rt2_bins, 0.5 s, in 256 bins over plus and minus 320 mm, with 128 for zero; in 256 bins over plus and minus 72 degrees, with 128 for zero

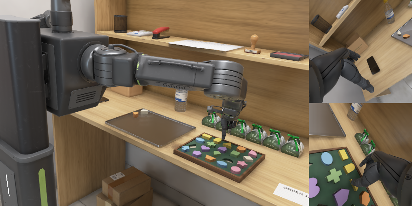R 545 -349 61, -1 -1 -100, 88 48 -1, 28, tips 13 11 105, 12 67 105, 5 36 62, -8 34 54, -18 32 48. L 361 413 282, 0 0 -100, -100 0 0, 81, tips 13 10 103, 18 -89 104, 3 -90 105, -11 -90 102, -24 -88 86. Base. Camera -454 -818 552, 72 61 -33, 66 -75 5

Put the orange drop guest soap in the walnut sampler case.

0 125 183 129 128 128 105 165 128 128 128 128 128 128 128 128 128 128 128 128 128 128 129 128 128 128 128 128 128 0 128 128 128 128 128 128 128 128 128 128 128 128 128 128 128 128 128 128
